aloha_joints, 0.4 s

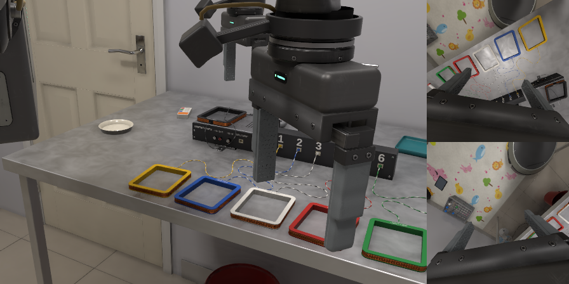R joints -6 120 8 128 -71 24 136, 338 -489 262, 0 0 -100, 0 100 0, 110. L joints 131 -13 -127 89 -42 40 -163, 491 -53 250, 0 0 -100, 0 100 0, 110. Torso joints 799. Base. Camera 149 -772 444, 34 86 -37, 93 -36 1
[2.279, -0.236, -2.220, 1.550, -0.736, 0.701, -2.853, 1.00, -0.103, 2.096, 0.137, 2.236, -1.242, 0.415, 2.369, 1.00, 0.799, 0.000, 0.000, 0.000]

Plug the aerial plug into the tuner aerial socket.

[2.255, -0.181, -2.221, 1.582, -0.765, 0.664, -2.746, 0.64, -0.107, 2.099, 0.142, 2.237, -1.240, 0.415, 2.375, 1.00, 0.799, 0.000, 0.000, 0.000]
